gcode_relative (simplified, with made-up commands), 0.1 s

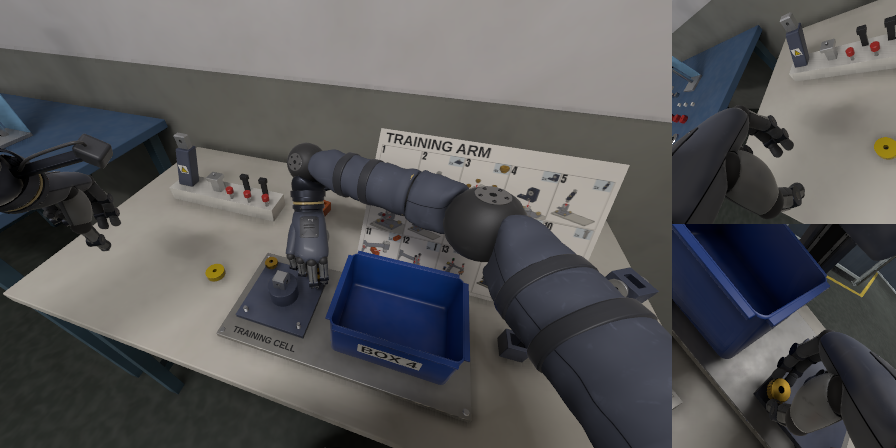R 478 51 45, 0 0 -100, -100 -7 0, 20, tips 15 29 124, 24 65 125, 6 65 125, -10 40 64, -21 39 58. L 430 379 203, 0 0 -100, -91 -42 0, 38, tips 15 -20 124, 24 -73 125, 6 -73 125, -10 -40 66, -22 -39 60. Base. Head 2 44. Camera 132 3 523, 72 3 -70, 4 -100 0

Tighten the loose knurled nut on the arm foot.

T1 G91 G1 X0.0 Y0.0 Z0.0 A0.0 B0.0 C-6.5 S5.4
T1 M100 (ring) 0.0 0.5 -1.6
T2 G91 G1 X0.0 Y0.0 Z0.0 A0.0 B0.0 C0.0 S38.2
